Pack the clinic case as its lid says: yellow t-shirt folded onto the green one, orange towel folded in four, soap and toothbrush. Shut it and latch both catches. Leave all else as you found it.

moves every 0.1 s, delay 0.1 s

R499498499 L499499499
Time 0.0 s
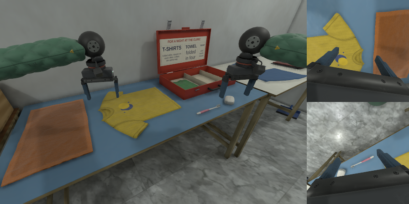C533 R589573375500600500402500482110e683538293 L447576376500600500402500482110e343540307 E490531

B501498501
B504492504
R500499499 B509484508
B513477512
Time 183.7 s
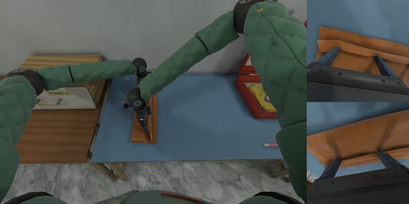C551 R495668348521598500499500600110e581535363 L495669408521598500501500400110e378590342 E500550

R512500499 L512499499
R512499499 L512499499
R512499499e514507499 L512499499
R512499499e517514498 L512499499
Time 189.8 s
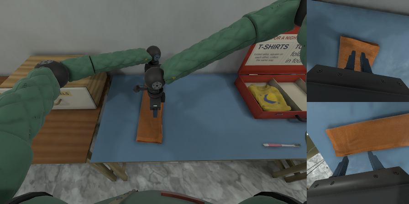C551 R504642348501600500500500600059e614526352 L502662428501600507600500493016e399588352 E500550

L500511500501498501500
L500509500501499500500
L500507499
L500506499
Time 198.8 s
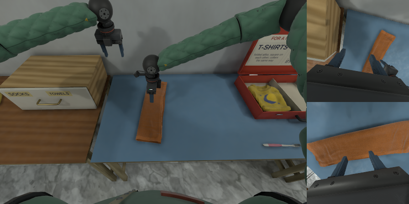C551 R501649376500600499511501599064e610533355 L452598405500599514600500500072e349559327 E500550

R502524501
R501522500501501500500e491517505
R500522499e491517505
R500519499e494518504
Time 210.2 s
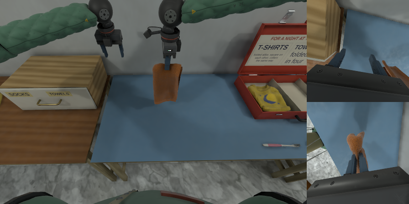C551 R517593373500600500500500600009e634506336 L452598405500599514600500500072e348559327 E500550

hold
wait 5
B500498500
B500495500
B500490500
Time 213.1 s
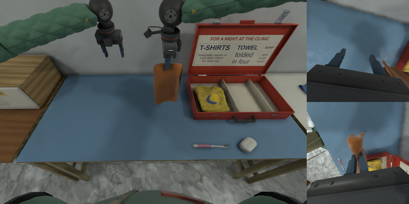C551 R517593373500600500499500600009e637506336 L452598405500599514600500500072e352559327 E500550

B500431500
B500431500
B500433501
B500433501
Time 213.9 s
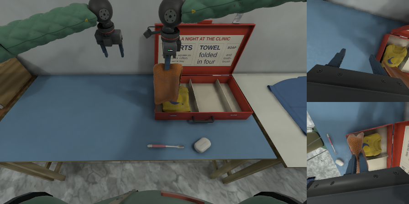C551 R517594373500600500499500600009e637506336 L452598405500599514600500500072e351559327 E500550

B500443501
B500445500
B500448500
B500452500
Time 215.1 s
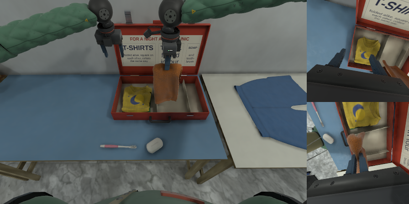C551 R517594373500600500499500600009e634506336 L451598405500599514600500500072e348559327 E500550

B500487500
B500493500
hold
hold
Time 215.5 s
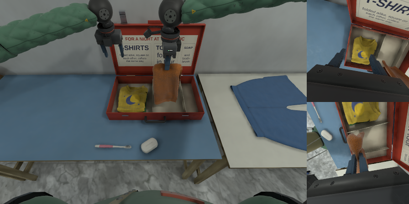C551 R517594373500600500499500600009e633506336 L451598405500599514600500500072e347559327 E500550

hold
hold
hold
hold
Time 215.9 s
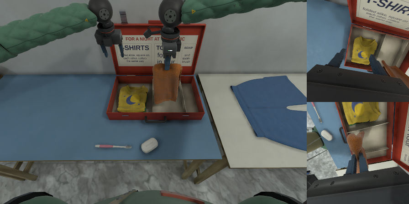C551 R517593373500600500499500600009e634506336 L452598405500599514600500500072e348559327 E500550

hold
hold
hold
hold
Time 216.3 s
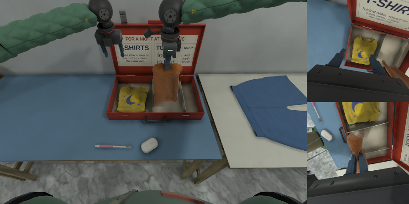C551 R517594373500600500499500600009e634506336 L452598405500599514600500500072e348559327 E500550

hold
hold
hold
hold
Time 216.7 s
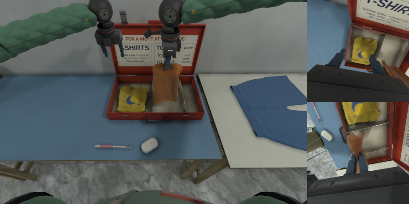C551 R517594373500600500499500600009e634506336 L452598405500599514600500500072e348559327 E500550

hold
hold
hold
hold
hold
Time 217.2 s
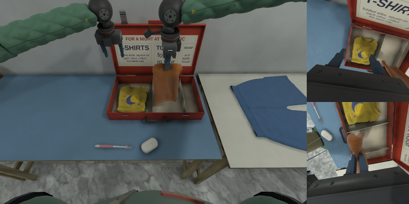C551 R517594373500600500499500600009e634506336 L452598405500599514600500500072e348559327 E500550

R502498501
R503498504501500500500
R504498507502500500500
R505498510
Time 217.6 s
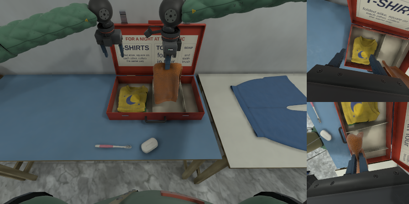C551 R518593375500600501500499600009e634506335 L452598405500599514600500500072e348559327 E500550

R506498513502499500500
R506498515503499500500
R507498518504500500500
R508498520504500500500
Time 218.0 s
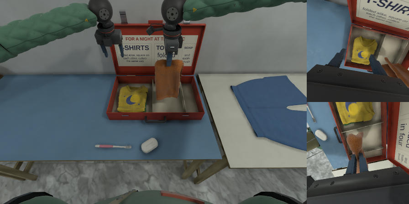C551 R520593382500600505500495600009e635507335 L452598405500599514600500500072e348559327 E500550

R508497522505500500500e498503503
R508497522505500500500e497503503
R507497522505500500500e497504504
R507499522505500500500e496506505
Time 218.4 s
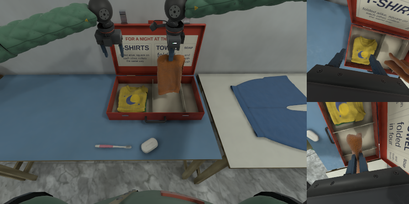C551 R523593392500599511500489599009e635507335 L452598405500599514600500500072e348559327 E500550

R505498521505500500500e495506506
R504499520505500500500e495506506
R503499518505500500500e493505507
R502501517504500500500e493506507
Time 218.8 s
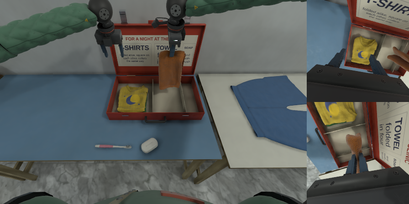C551 R525593401500599516500484599009e635507336 L452598405500599514600500500072e348559327 E500550

R501506515504499500500e492510509
R501510514504500501500e493511509
R501514513504500501500
R501516511504500500500
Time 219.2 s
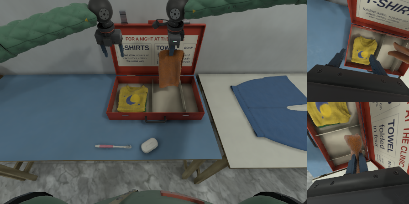C551 R525598409500598521500479598009e633510338 L452598405500599514600500500072e348559327 E500550

R501517510504500500500
R500516510504500500500
R501517509504500500500
R501516508504500500500
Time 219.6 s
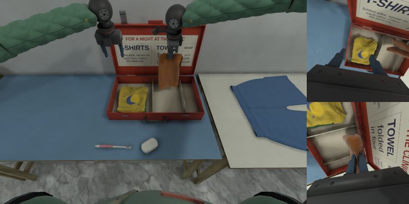C551 R525606413500596526500474596009e631514340 L452598405500599514600500500072e348559326 E500550

R501514509504500500500
R500510510503500500500
R501507512503500500500e490508508
R501504514503500500500e490507508
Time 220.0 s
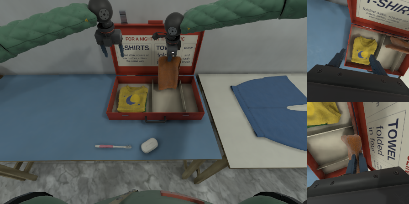C551 R525612418500595530500470595009e629517342 L452598405500599514600500500072e348559326 E500550

R501502514503500500500e491509508
R501502513503500501500e491509508
R501501511
R501499509502500500500
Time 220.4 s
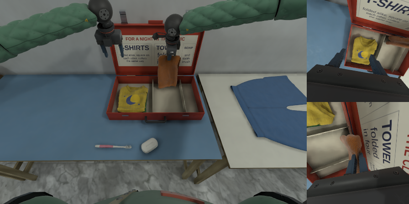C551 R525613425499594533500467594009e628518344 L452598405500599514600500500072e348559326 E500550

R501499507
R501499505502500500500
hold
R501498499
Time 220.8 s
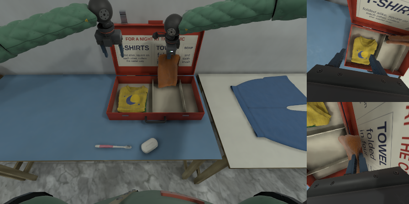C551 R525614427500594534500466594009e627519344 L452598405500599514600500500072e348559326 E500550

hold
hold
hold
hold
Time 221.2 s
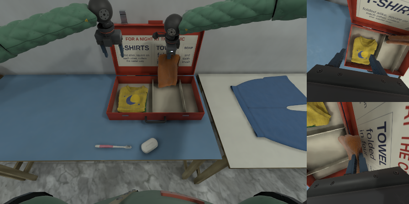C551 R525613427500594535500465594009e627519344 L452598405500599514600500500072e348559326 E500550

hold
R502498499
hold
hold
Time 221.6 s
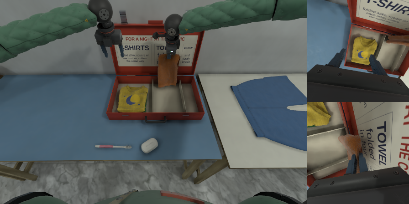C551 R525613427500594535500465594009e627519344 L452598405500599514600500500072e348559326 E500550

hold
hold
hold
hold
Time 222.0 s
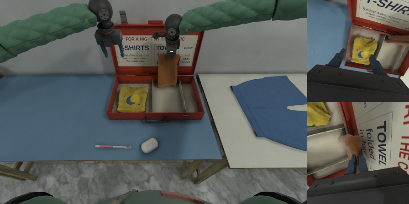C551 R525613427500594535500465594009e627519344 L452598405500599514600500500072e348559326 E500550

hold
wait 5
R501499501
R501499502
R501498503502500500500
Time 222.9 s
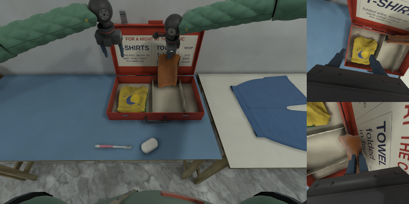C551 R525614428500594534500466594009e627519344 L452598405500599514600500500072e348559326 E500550

R501498505
R500499506502500500500
R500500506503501500500
R501500505
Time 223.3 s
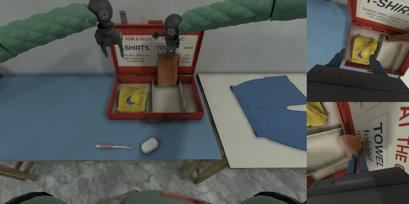C551 R525614431500593537500463593009e626520345 L452598405500599514600500500072e348559326 E500550

R501501504502500500500
R501502501
R501504498
R501506495501500500500
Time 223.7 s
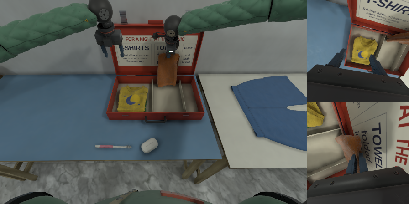C551 R525616432500592538500462592009e626521346 L452598405500599514600500500072e348559326 E500550

R501508493
R501509490
R501510488
R501511485
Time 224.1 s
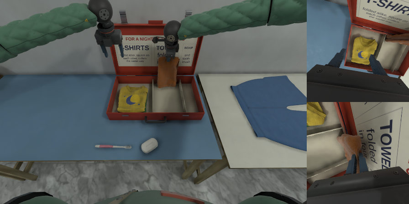C551 R525620429500592539500461592009e626522346 L452598405500599514600500500072e348559326 E500550

R501513482e498508503
R501513481e499507502
R501512481e498509503
R501512482
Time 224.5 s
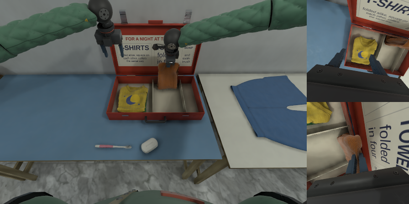C551 R525626421500592539500461592009e628524345 L452598405500599514600500500072e348559326 E500550

R501511483
R501511482
R500511482
R500512483
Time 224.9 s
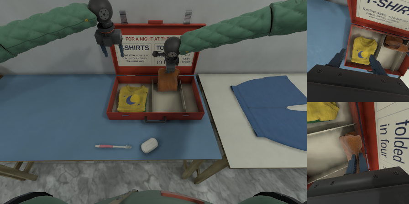C551 R525631414500592539500461592009e629526345 L452598405500599514600500500072e348559326 E500550

R501512483500500500500
R501511482499500500500e498508503
R501511482e498508503
R501511483e498510503
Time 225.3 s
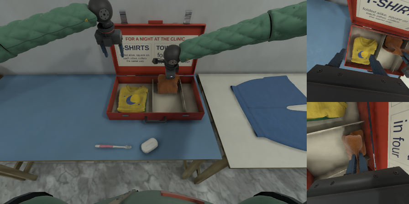C551 R525638406500593538500462593009e630529345 L452598405500599514600500500072e348559326 E500550

R501511483e498512503
R501511483499500500500e498510503
R501512483e498510503
R501512483e498511503
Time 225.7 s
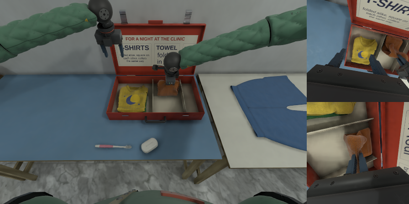C551 R525643399500593537500463593009e631531345 L452598405500599514600500500072e348559327 E500550

R501512482499500501500e500512502
R500511482
R500512483499500500500
R500512483498500500500
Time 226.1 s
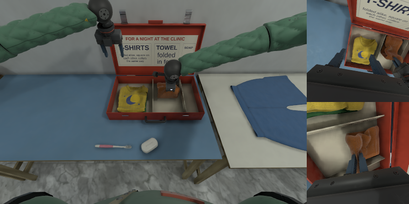C551 R525649392500594535500465594009e632535345 L452598405500599514600500500072e348559327 E500550

R501512482
R501511483499500500500
R501511483498500500500
R501511482497500500500e494507504
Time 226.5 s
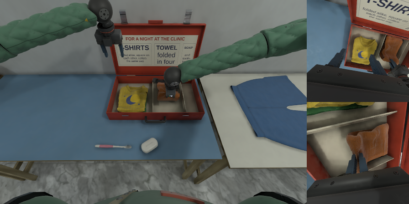C551 R525654386500594533500467594009e632538345 L452598405500599514600500500072e348559327 E500550

R501512482e494507504
R500511482497500500500e497510503
R500511483496500500500
R501509484497500500500
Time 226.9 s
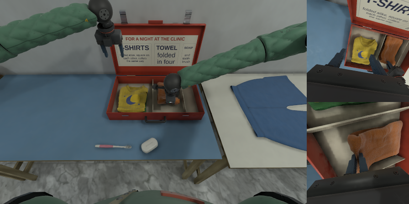C551 R525660378500596528500472596009e632542346 L452598405500599514600500500072e348559327 E500550

R501509483497500500500
R501508484497500500500
R501506486497500500500
R501504488497500500500
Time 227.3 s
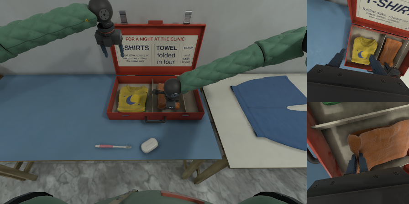C551 R525664371500597525500475597009e632545346 L452598405500599514600500500072e348559327 E500550

R500503489497500500500
R500503490497500500500e495502503
R500502492
R501501494498500500500
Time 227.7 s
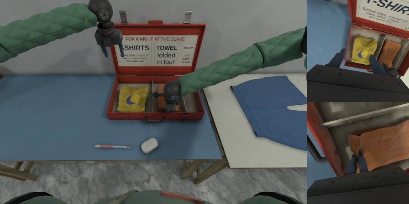C551 R525666368500598522500478598009e632545347 L452598405500599514600500500072e348559327 E500550

R501501495
R501500496
hold
hold
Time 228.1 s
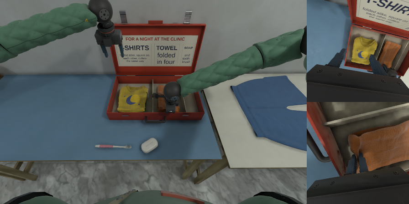C551 R525666367500598520500480598009e632546347 L452598405500599514600500500072e348559327 E500550

R501499499
hold
R501499499500500500510
R501499499500500500506
R501498499
hold
R501499499500500500506
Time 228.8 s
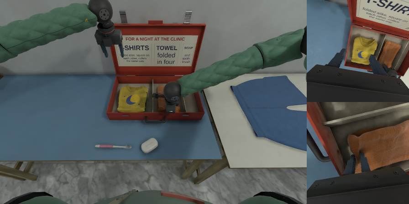C551 R525666367500598521500479598015e632546346 L452598405500599514600500500072e348559327 E500550

R501499499
hold
R500498500
hold
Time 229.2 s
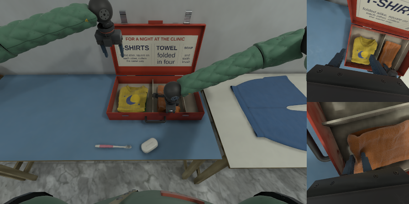C551 R525666367500598520500480598021e632546346 L452598405500599514600500500072e348559327 E500550

hold
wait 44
R501499499500500500506
hold
R501498499
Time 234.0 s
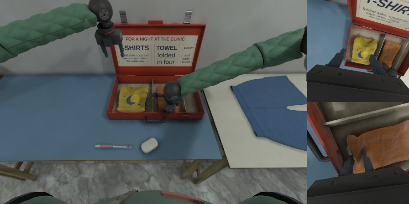C551 R525666367500598520500480598027e632546346 L452598405500599514600500500072e348559327 E500550

hold
hold
R501497499
R501495499
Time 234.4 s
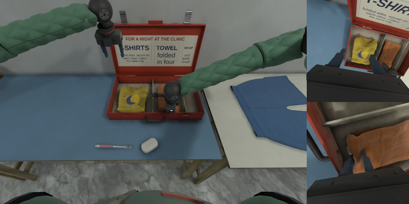C551 R525665367500598520500480598027e632545346 L452598405500599514600500500072e348559327 E500550

R500492499
R500489498
R501486497
R501482496
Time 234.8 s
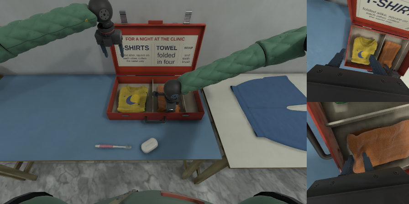C551 R525661367500598520500480598027e633543346 L452598405500599514600500500072e348559327 E500550

R500480495e500489499
R500478494e502487498
R501477494e502488497
R501478493e503488497
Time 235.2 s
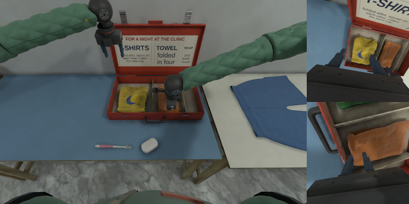C551 R525652365500598520500480598027e635537344 L452598405500599514600500500072e348559327 E500550

R501477493
R503476492499501500507
R505477490498502500500
R508476488498504500515
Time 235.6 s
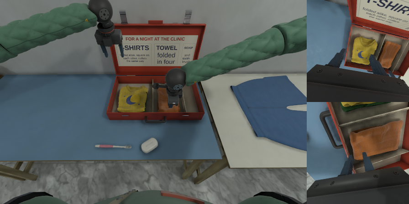C551 R526643362500598520501480598035e637532342 L452598405500599514600500500072e348559327 E500550

R512476488497506501500e511488489
R515475486496507501512
R518475483495508500500
R520475482494509500512
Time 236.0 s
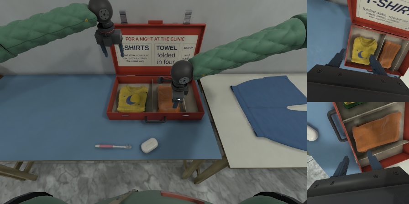C551 R531633357501599515510485598055e643526336 L452598405500599514600500500072e348559327 E500550

R520474482493511501500
R521475482493511501509
R519479483494509501500e520495480
R516482486496508501503e516496483
